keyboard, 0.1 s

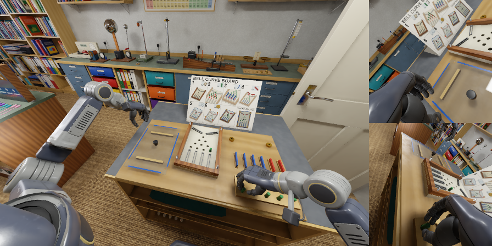R 234 508 207, -4 100 4, -69 -5 72, 15, tips 16 32 124, 24 61 126, 6 62 126, -10 40 66, -22 39 59. L -217 413 491, 0 100 0, -60 0 -80, 39, tips 15 -20 124, 21 -74 125, 4 -74 125, -12 -74 122, -28 -76 109. Base. Camera 564, 0 65 76, 100 0 0

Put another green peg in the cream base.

R> f2 x9 thumb 0 1 0 index 0 -2 0 middle 0 -2 0
